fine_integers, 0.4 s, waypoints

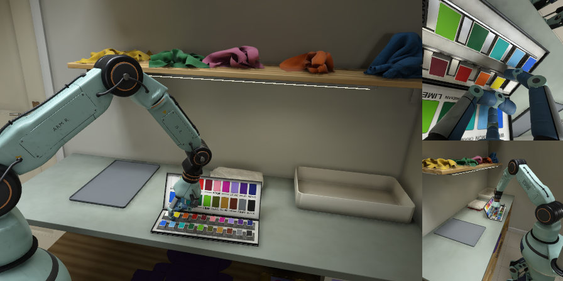R 386 -300 842, 0 25 -97, -3 97 25, 45, tips 0 28 102, 27 16 147, -27 16 147. Base. Camera -494 -592 1476, 91 20 -36, 22 -98 2
38577,-29954,84221,432,-31155,-3917,4501,0,2828,10247,2690,1611,14656,-2739,1631,14668,0,0,0

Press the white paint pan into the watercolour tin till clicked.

38580,-29969,84247,306,-31200,-4014,4634,0,2832,10222,2841,1625,14648,-2829,1649,14634,20,48,-3
